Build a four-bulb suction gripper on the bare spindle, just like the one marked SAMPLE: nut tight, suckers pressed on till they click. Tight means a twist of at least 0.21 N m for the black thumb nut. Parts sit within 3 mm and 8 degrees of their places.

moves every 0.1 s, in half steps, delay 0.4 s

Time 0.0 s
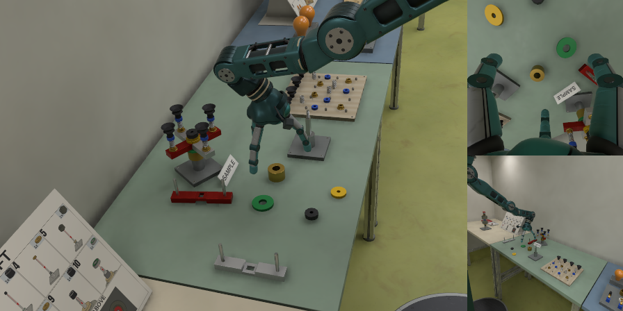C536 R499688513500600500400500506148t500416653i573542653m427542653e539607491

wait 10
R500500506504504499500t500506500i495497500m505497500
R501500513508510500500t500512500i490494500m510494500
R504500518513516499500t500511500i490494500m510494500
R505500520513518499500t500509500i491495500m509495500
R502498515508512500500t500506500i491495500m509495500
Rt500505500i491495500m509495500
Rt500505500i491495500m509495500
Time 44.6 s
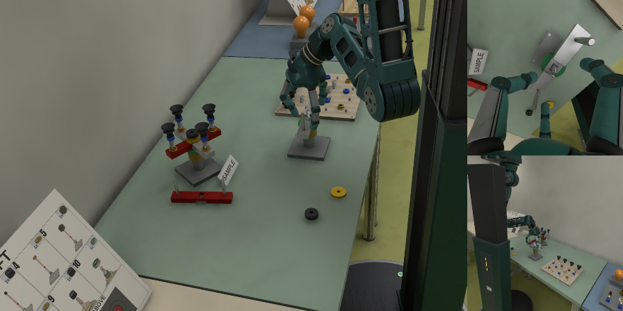C536 R522683546494600502597507475087t500477652i562536652m448530653e559637477

R433428528515446512500
R414440529526436517500
R404452526534430521500
R400462519539428525500
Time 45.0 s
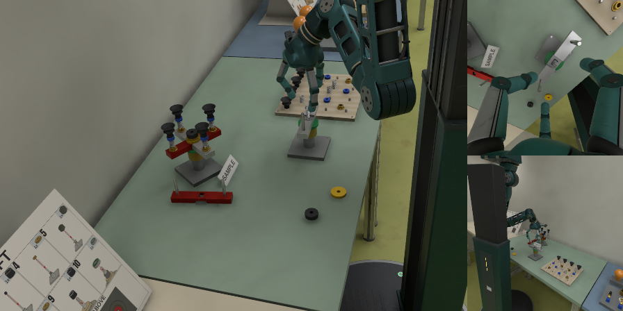C536 R520670547493600502598507481087t500477652i562536652m448530653e558639484

R397468514543428526500
R395474507547430527500
R392478502550430524500
R391482496553430520500
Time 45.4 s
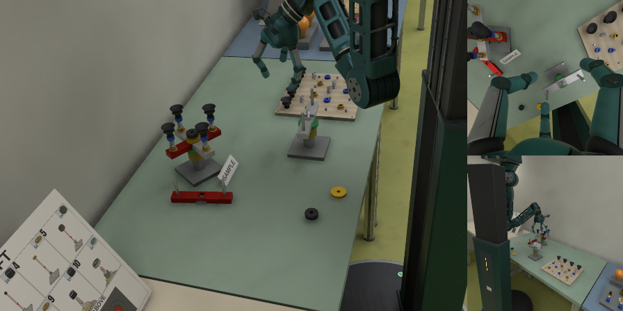C536 R503657553479597514595516527087t500477652i562536652m448530653e554642501

R391486490553430518500
R391490481556432515500
R395492474561434512500
R401494468564434507500
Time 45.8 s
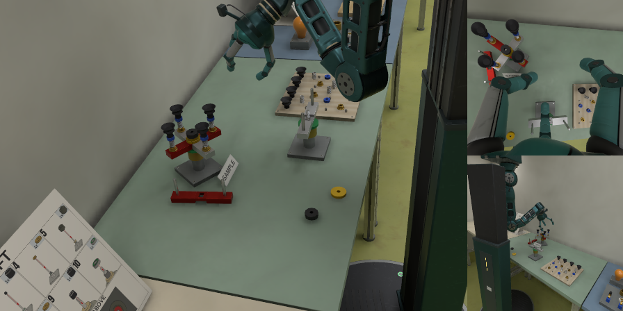C536 R480650556453584528564512576087t500477652i562536652m448530653e550642509

R409498461566436501500
R419500456565438497500
R428502452568440493500
R441504449569442489500
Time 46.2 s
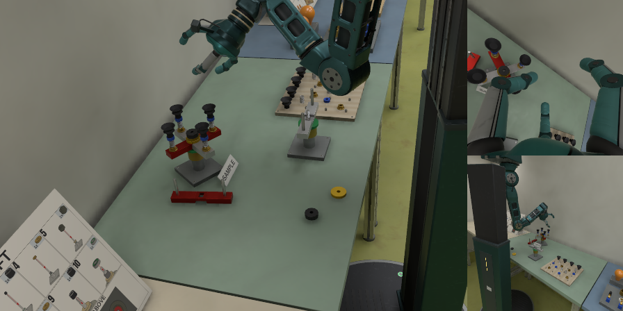C536 R457647553430566529520478596087t500477652i562536652m448530653e541641516

R454508446570444485500
R467512446570446485500
R478516444570446485500
R492518446571446484500
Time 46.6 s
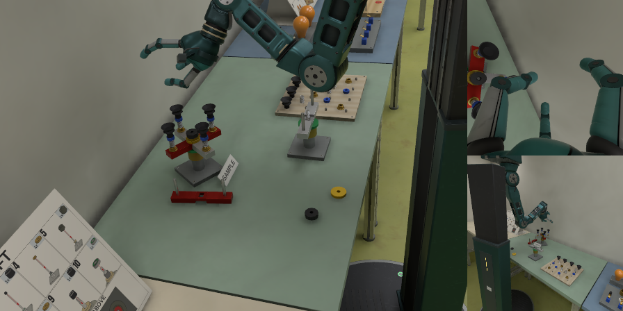C536 R438647544419554523478435573087t500477652i562536652m448530653e530639518

R503522449571448482500
R513530452572446480500
R521534454570446477500
R530538458565446472500
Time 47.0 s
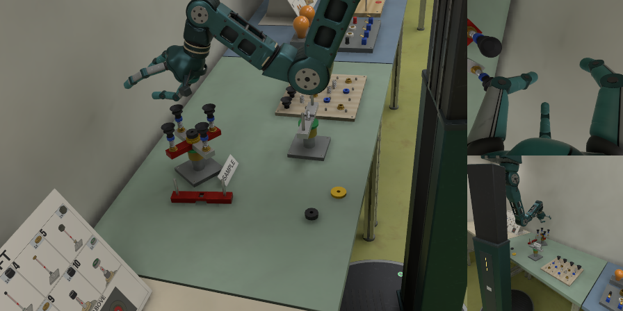C536 R430649532417553517449415517087t500477652i562536652m448530653e524638513

R533544461561444464500
R536552466555444457500
R535558470547444448500
R531562475535448439500
